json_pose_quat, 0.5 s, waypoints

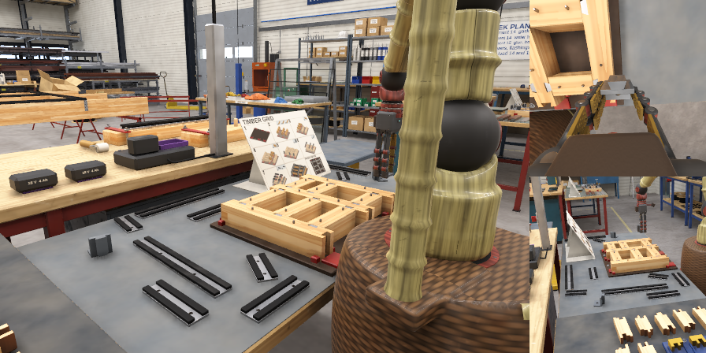R 424 -369 140, 0 0 -100, 20 -98 0, 49. Base. Camera -278 592 436, 78 -56 -27, -58 -82 0
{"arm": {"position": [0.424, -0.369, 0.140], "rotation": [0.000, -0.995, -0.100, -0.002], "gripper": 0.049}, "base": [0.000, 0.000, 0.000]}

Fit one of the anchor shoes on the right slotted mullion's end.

{"arm": {"position": [0.340, -0.350, 0.113], "rotation": [0.000, -0.993, -0.115, 0.001], "gripper": 0.037}, "base": [0.000, 0.001, 0.000]}
